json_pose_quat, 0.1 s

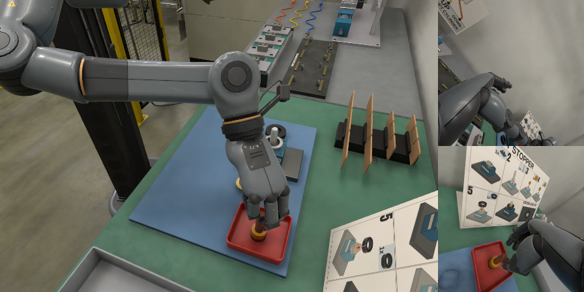R 484 -584 977, 1 0 -100, 41 -91 0, 28, tips 17 25 123, 26 69 125, 6 69 125, -13 40 67. L 423 214 1154, 4 -99 17, -100 -4 0, 96, tips 17 13 122, 29 -106 124, 6 -107 125, -18 -107 121. Base. Camera 445 -858 1379, -9 72 -69, 99 10 -3
{"right": {"position": [0.484, -0.584, 0.977], "rotation": [0.001, -0.977, -0.211, -0.004], "gripper": 0.028, "thumb": [0.017, 0.025, 0.123], "index": [0.026, 0.069, 0.125], "middle": [0.006, 0.069, 0.125], "ring": [-0.013, 0.040, 0.067]}, "left": {"position": [0.423, 0.214, 1.154], "rotation": [0.529, 0.465, -0.448, 0.550], "gripper": 0.096, "thumb": [0.017, 0.013, 0.122], "index": [0.029, -0.106, 0.124], "middle": [0.006, -0.107, 0.125], "ring": [-0.018, -0.107, 0.121]}, "base": [0.000, 0.000, 0.000]}

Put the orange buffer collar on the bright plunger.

{"right": {"position": [0.483, -0.584, 0.968], "gripper": 0.035, "thumb": [0.017, 0.020, 0.123], "index": [0.026, 0.073, 0.124], "middle": [0.006, 0.074, 0.125], "ring": [-0.013, 0.040, 0.066]}, "left": {"position": [0.424, 0.214, 1.154]}}
